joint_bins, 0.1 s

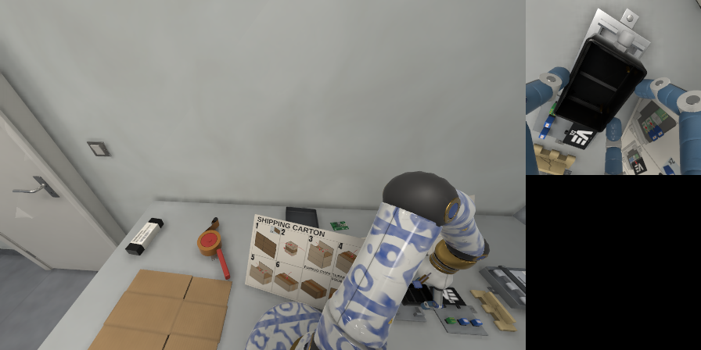R joints 38 33 -39 110 28 47 -82, 217 -402 970, 1 1 -100, 98 -18 1, 63, tips 0 -55 147, 27 17 146, -27 16 146. Torso joints 592. Base. Camera 26 140 1631, 80 -10 -60, -13 -99 0

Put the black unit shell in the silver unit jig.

131 132 132 129 132 123 125 86 128 128 128 128 128 128 128 128 128 128 128 128 128
